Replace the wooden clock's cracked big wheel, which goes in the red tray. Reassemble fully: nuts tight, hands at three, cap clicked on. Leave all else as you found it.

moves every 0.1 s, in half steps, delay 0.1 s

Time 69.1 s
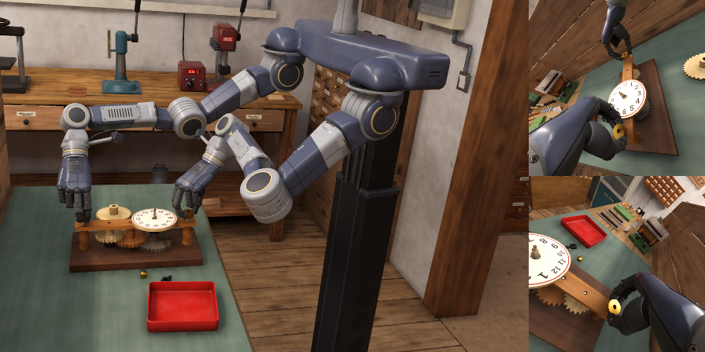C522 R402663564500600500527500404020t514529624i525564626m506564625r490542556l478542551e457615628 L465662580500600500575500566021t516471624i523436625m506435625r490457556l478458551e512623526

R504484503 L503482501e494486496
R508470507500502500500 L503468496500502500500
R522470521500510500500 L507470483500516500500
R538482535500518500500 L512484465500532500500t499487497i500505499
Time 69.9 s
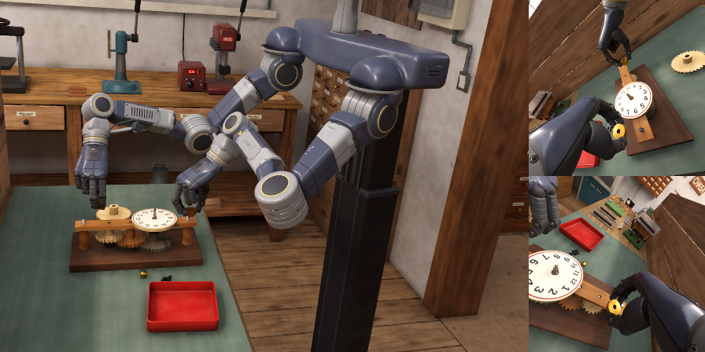C522 R414657576500600500507500400020t514529624i525564626m506564625r490542556l478542551e470636643 L468657569500600500594500534021t515471624i524436625m506435625r490457556l478458551e527616503

R574498568500536500500 L521502436500564500500e614458411
R575496570500536500500 L519508439500564500500e606450431
R574498570502536499500 L517524445502560499500
R572500571502536499500 L513552451503544501500
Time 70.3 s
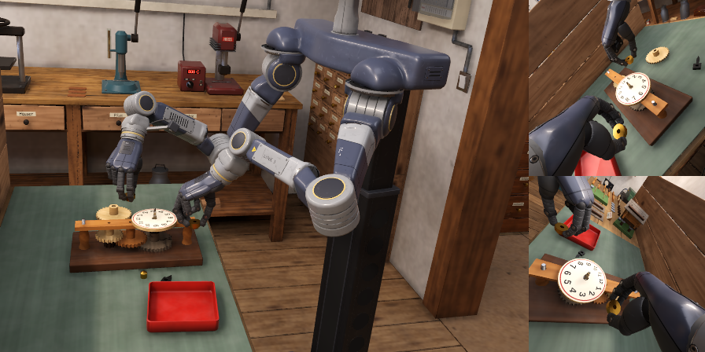C522 R430657591499600500479499402020t514529624i525564626m506564625r490542556l478542551e490649651 L472659555500600499599500487021t514471624i524436625m506435625r490457556l478458551e549606488

R571508570499534498500 L509578460501530502500
R567524567500534500500 L506594472500520500500e522514500
R560542562502532499500 L504592485500514500500e505520506
R550564551502524499500 L502570495e501526511
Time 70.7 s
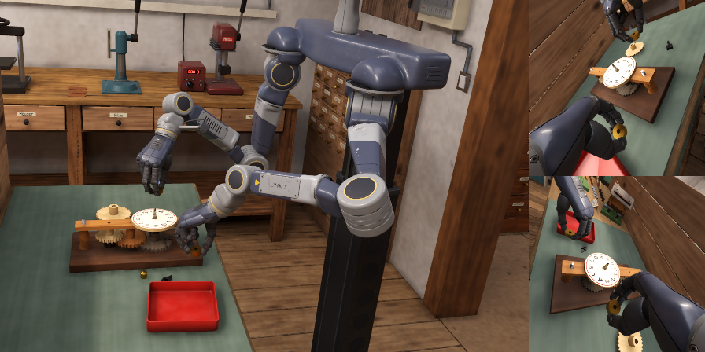C522 R445660606499600499454499411020t514529624i525564626m506564625r490542556l478542551e514656653 L474676547500600500594500467021t514471624i524437625m506435625r490457556l478458551e556608488

R540580540502516499500 L502546499e501524511
R531586531500512500500 L503528501e499516507
R522580522500510500500t503514496i497489497m500494498r500501500 L501516502t500492498i499502500m500506498
R513560513 L501508502498502501500t500498500i500501500m500501500
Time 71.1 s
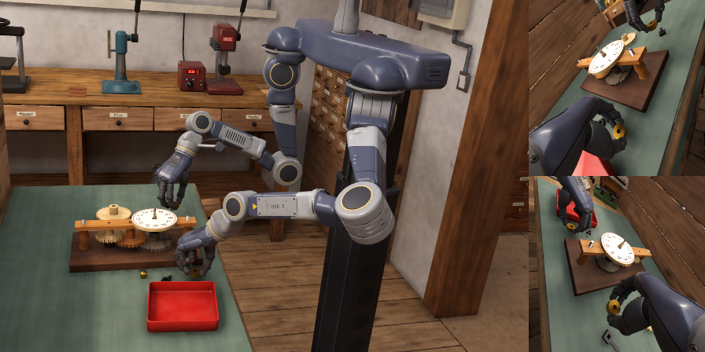C522 R453678614500600499443500418020t514529624i525564626m506564625r490542556l478542551e536654651 L474686546500600500594500465021t514471624i524436625m506435625r490457556l478458551e557612489

R504538504 Lt500501500i500499500m500499500
R501526502 Lt500502500i500498500m500498500
R503518501t501510498i499493498m500497499 Lt500503500i500496500m500497500
R503506501501502502500t500502500i500498500m500499500 Lt500505500i500494500m500494500r500501501l500500501
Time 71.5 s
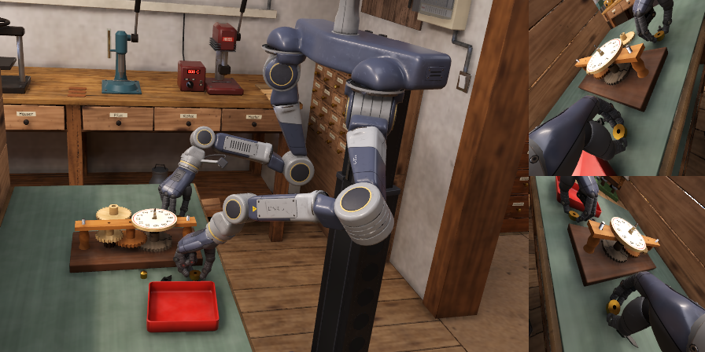C522 R454686615500600500442500418020t515528624i523564626m506563625r490543556l478542551e539654651 L474687546500600500593500464025t514474624i524435625m506433626r490457556l478458551e556612489

Rt500499500i500501500m500501500 Lt500506500i500494500m500494500r500502504l501502503
R503500501500502500500t500498500i500503500m500503500 Li500495500r500501503l501502505
R500496500t500497500i500504500m500504500 L501494502t501502500r500501506l500501503
R500480500t500495500i500506500m500506500r500499501l500500501 L501478502l500500502
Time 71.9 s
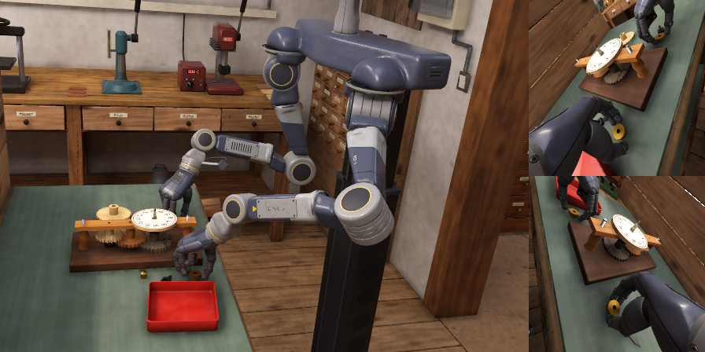C522 R454686615500600500441500419025t514525625i524566626m506565625r490543556l478542551e540653651 L474687546500600500593500464037t514479624i524428625m506427626r490458559l479460555e556612489

R501458502m500505500r500498503l500499503 L501456502500502500500t501505500i500495500m500495500l500500502
R501432502t501491500i500510500m500511500r500497504 L501430506500504500500t500505500i499495500r500500502
R494414492500496500500r500499506l501498505 L497410517500510500500r500500502l500500502
R474410466500484500500l500500503 L493406530500518500500i500498500r500500502l500500502e462424486
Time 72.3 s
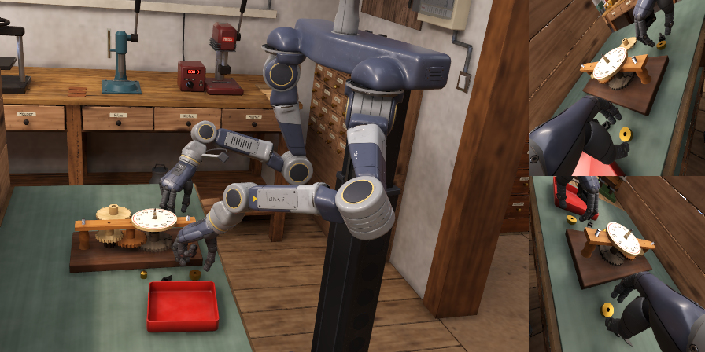C522 R454675614500600500441500419042t515518625i524575626m506575625r490540560l478541553e533655652 L474675547500600500592500462046t515484624i524423625m506422626r490459564l478460557e555603486

R453420443499470498500r500499503l500500503 L488418544500528500500
R442444429499460498500r500500502l500500502 L481448556500546500500r500501501
R436470422500454500500r500500502 L480476566499558498500
R436486418500452500500r500500502l500500501 L479490573500564500500l501501501
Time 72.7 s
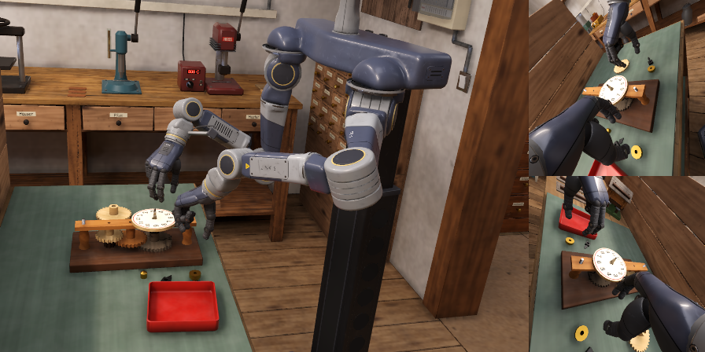C522 R443661601500600500462500407049t515515625i524578626m506578625r490540564l478540557e502654652 L471661557500600499579500438048t515485624i524422625m506422626r490460566l478460559e541590487

R436494418498454501500t500501500l500500501 L481498579502564499500
R435498416498454501500r500500501 L481500579502564499500
R435500416498456501500l501499502 L483498573501558502500
R436500418496456502500l501499501 L487498554501544502500
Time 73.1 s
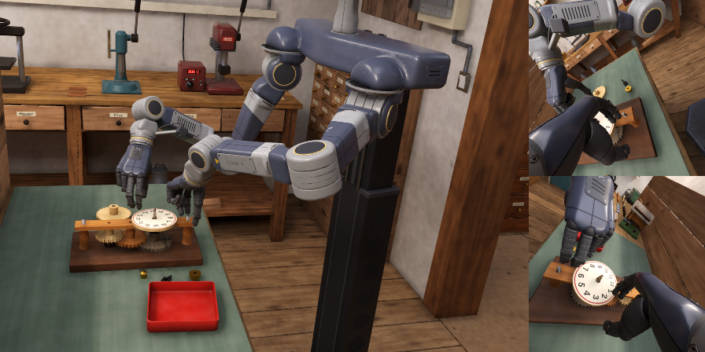C522 R429660583501600501497501400048t515515625i524578626m506578625r490540566l478540559e478643646 L466660574500600500541500409048t515485624i524422625m506422626r490460566l479461560e526595496

R444500425496460502500 L494500532500528500500
R458498443498470501500 L500500513
R476498465498482501500 L502498504
R492500484497492504500 L503498501501500502500
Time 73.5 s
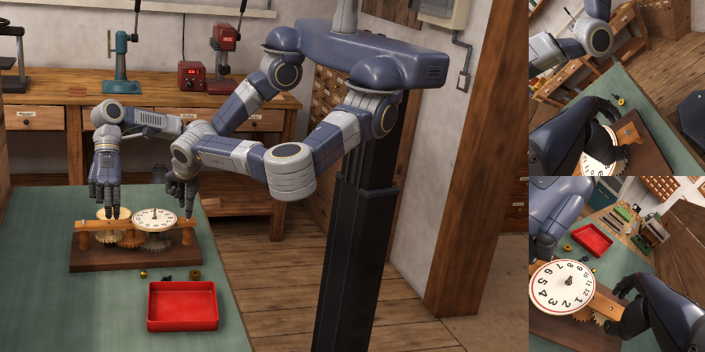C522 R418660569501600501523501403048t515515625i524578626m506578625r490540566l479539559e466630637 L464660580500600500525500403048t515485624i524422625m506422626r490460566l479461560e521597500

hold
L503498501
R501500502500500500500
R501500502
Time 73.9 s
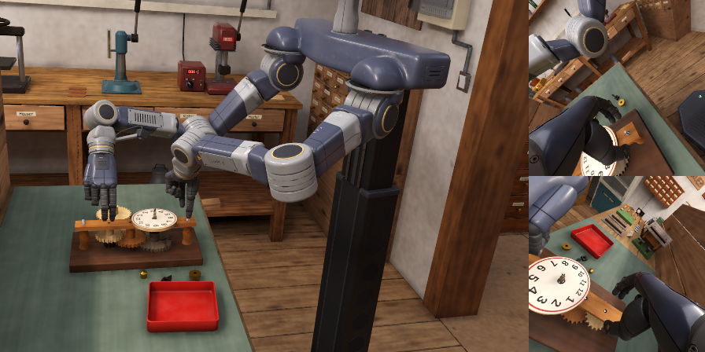C522 R417660567500600500525500403048t515515625i524578626m506578625r490540566l479539559e465630636 L464660580500600500525500403048t515485624i524422625m506422626r490460566l479461560e522598499

hold
R501500502 L503502501
R502508504 L501510502e496498502
R500518504500502500500 L501518502e494504505
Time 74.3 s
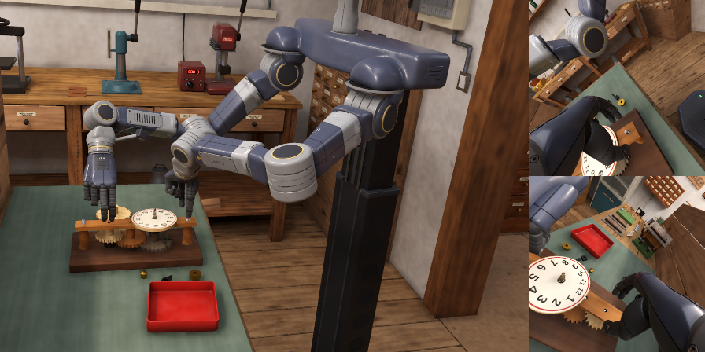C522 R417660567500600500525500403048t515515625i524578626m506578625r490540566l479539559e466630636 L464660580500600500525500403048t515485624i524422625m506422626r490460566l479461560e521597500

R500526504 L501526502
R501528502t500506500i500494500m500495500 L500528500t500495500i500505500m500506500
R503524501 L502526499
R503518501i500493500m500495500 L504518500t500495500i500505500m500506500
